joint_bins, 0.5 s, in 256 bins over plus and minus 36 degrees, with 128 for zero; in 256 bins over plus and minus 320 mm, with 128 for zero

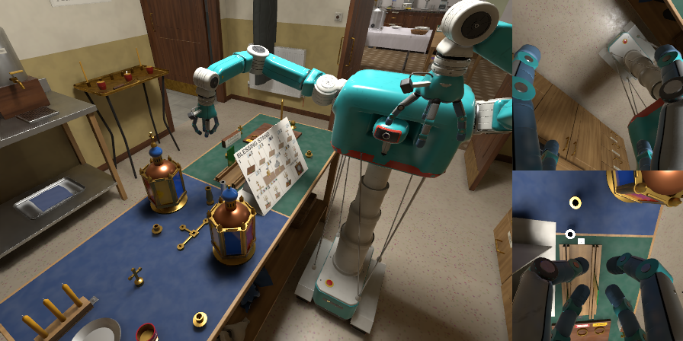R joints 61 106 -63 89 -81 85 -49, 374 -642 1135, 4 -14 -99, -66 -75 8, 28, tips 0 -21 123, 21 0 123, 0 21 124, -20 0 123. L joints 114 35 -58 73 -67 116 -17, 418 67 1357, -1 0 -100, 0 -100 0, 126, tips 0 73 123, 73 0 123, 0 -73 123, -73 0 123. Torso joints 538. Base. Camera 1079 16 1645, -69 -41 -60, -51 86 -1

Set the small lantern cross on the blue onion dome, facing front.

128 126 128 126 127 129 128 57 128 128 128 128 128 128 128 128 128 128 128 128 128 127 128 126 127 128 126 255 128 128 128 128 128 128 128 128 128 128 128 128 128 90 128 128
